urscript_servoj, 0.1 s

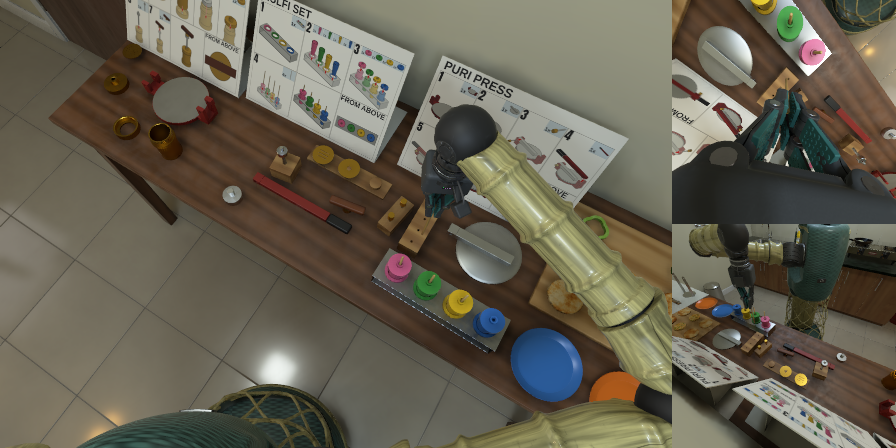R joints 127 78 72 119 -75 -102 48, 568 -439 263, 0 0 -100, 11 99 0, 4. Torso joints 557. Base. Camera 208 -256 1043, 38 1 -93, -1 -100 -1
servoj([2.2179, 1.3545, 1.2559, 2.0695, -1.3011, -1.7819, 0.8365])
rq_move(247)
set_torso([0.557])
set_base([0.000, 0.000, 0.0000])

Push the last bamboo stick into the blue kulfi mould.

servoj([2.2728, 1.4484, 1.2770, 2.1056, -1.2866, -1.8750, 0.8037])
rq_move(255)
